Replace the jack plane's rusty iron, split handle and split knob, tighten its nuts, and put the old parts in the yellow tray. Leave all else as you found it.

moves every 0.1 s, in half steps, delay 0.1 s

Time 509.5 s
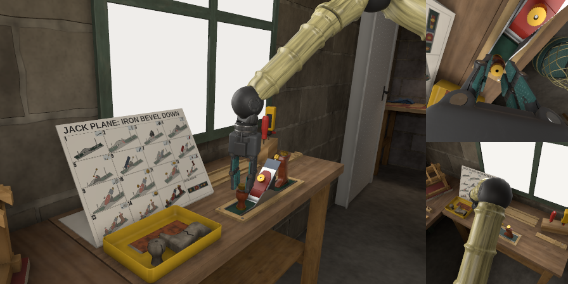C514 R525580459499600500596501472029e614446489

R500500498500388500500
R500500500500388500500
R500500498500388500500
R500500498500388500500e509540543
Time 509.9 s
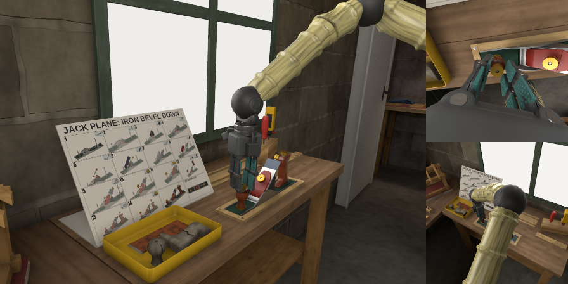C514 R525580459499600500585501553029e616454500

R500500500500392500500
R500500500500398500483
R500500498500434500500
R500500498500474500500
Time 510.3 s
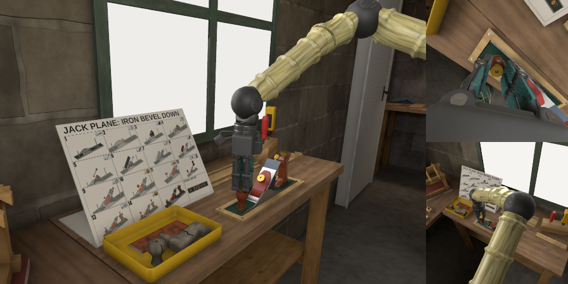C514 R525580459499600500513500599020e617463508

hold
R500500500500506500500
R500500500500542500500e498492494
R500500500500584500490
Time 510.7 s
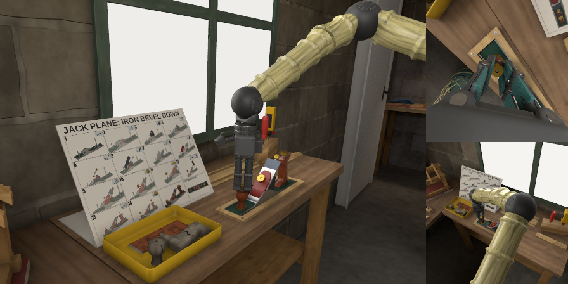C514 R525580459499600500513500599019e617462508

R500500498500604500500
R500500498500610500500e495464465
R500500498500612500500
R500500498500614500500
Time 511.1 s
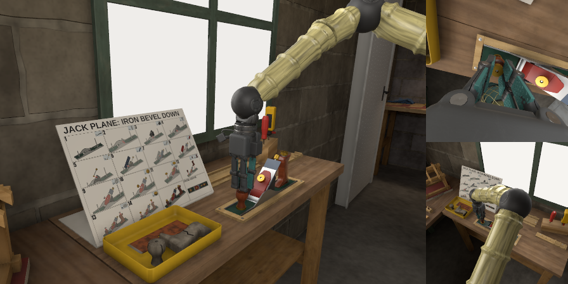C514 R525580459499600500572501569019e616457503

R500500498500612500500
R500500498500612500500e490466449
R500500498500612500500
R500500498500612498500
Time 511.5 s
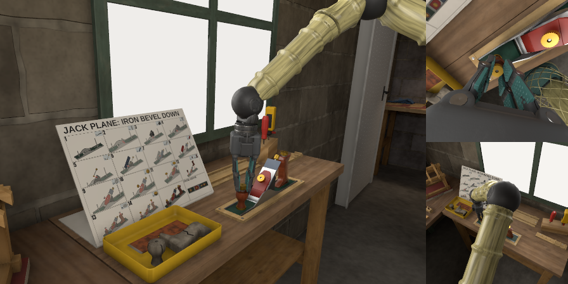C514 R525580459499600499600501492019e615449493

R500500498500612498500
R500500498500612498500e489472435
R500500498500612498500
R500500498500612498500
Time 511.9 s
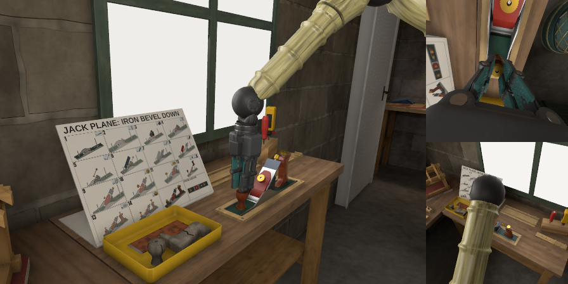C514 R525580459499600499560500420019e613441479

R500500498500612498500
R500500498500612498500e488484429
R500500498500612498500
R500500498500612498500
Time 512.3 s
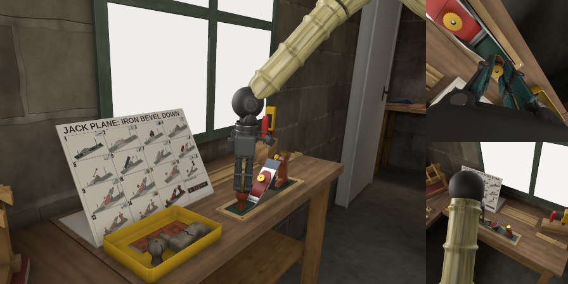C514 R525580459498600499479499402019e610437464

R500500498500612498500
R500500498500612498500
R500500500500612498500
R500500500500612498500e490508427
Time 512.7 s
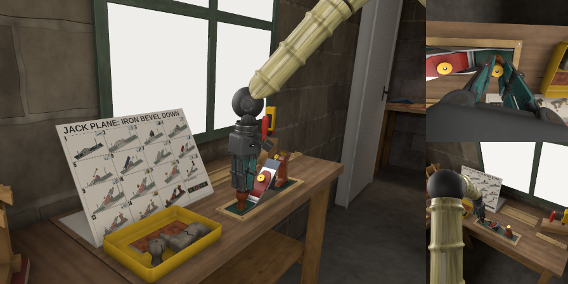C514 R525580459498600499408498460019e608436443

R500500500500610498500
R500500500500612498500
R500500500500612498500
R500500500500608498500
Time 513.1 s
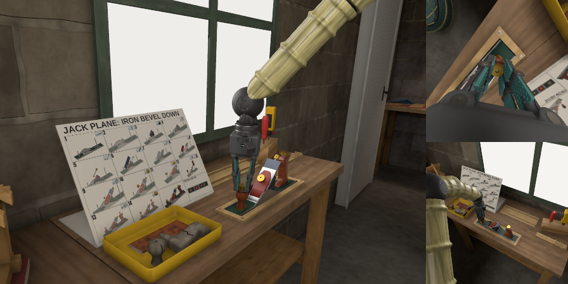C514 R525580459498600499405499532019e606437432

R500500500500574498500
R500500500502530498500
hold
hold
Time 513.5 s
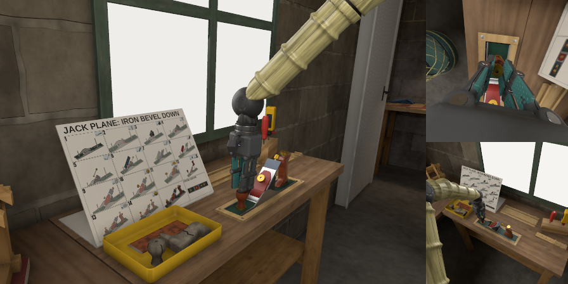C514 R525580459499600500436499577019e605441421

R500500500500498500510
hold
hold
hold
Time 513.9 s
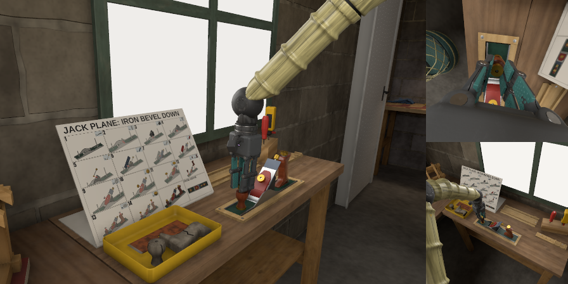C514 R525580459499600500436499577029e605441421

R500500498500496500500
R500500500500462500500
R500500500500418500500
R500500502500394500500
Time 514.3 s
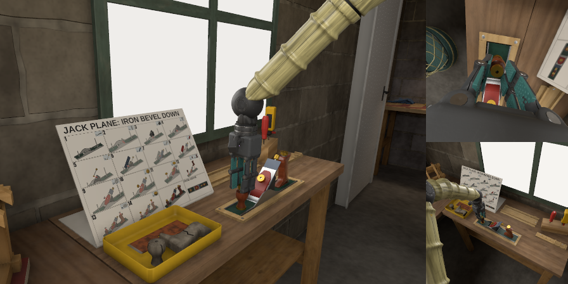C514 R525580458499600500427499569029e605440423

R500500500500388500500e508482577
R500498498500388500500
R500498498500388502500
R500498500500388502500
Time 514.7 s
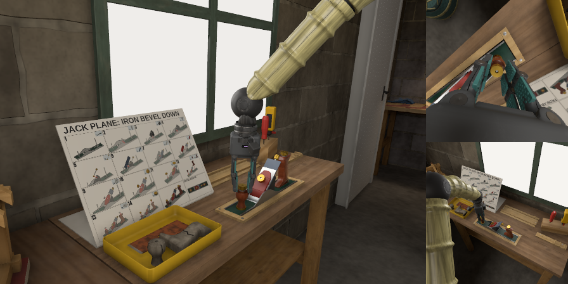C514 R525580458499600500400499494029e607436438

R500498500500388500500
R500500500500388500500
R500500500500388500500e512508581
R502500500500390500500
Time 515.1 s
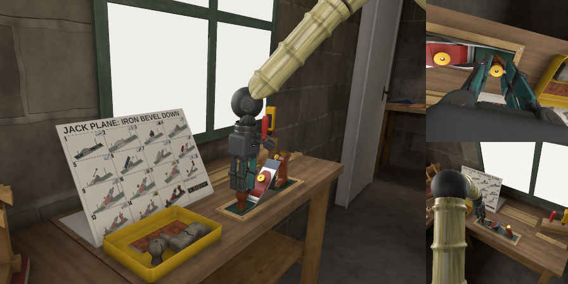C514 R525580458499600500448499415029e609436459

R502500500500390500500
R500500498500388500500
R500500498500388500500
R500500500500388502500
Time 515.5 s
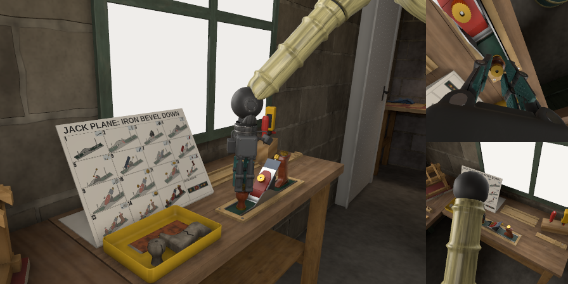C514 R525580458499600500529500404029e611440474

R500498500500388502500
R500500500500390500500e512534573
R500500498500388500500
R500500500500388500500
